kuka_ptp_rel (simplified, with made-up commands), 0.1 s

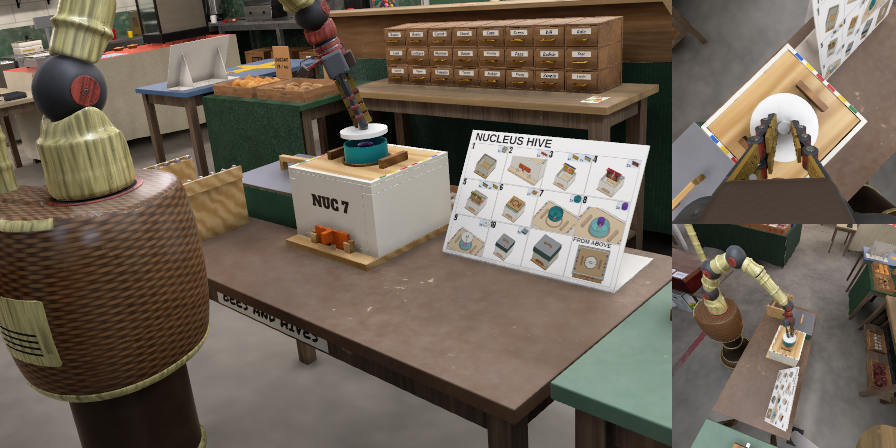R joints 12 27 22 84 -24 35 64, 695 -202 311, 17 -27 -95, -84 -54 1, 22. Torso joints 310. Base. Camera -771 -1105 676, 77 54 -35, 53 -84 -12

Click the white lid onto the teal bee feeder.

PTP_REL {A1 0.15, A2 0.36, A3 -0.02, A4 -0.19, A5 0.41, A6 -0.16, A7 -0.41}
GRIP(9.4)
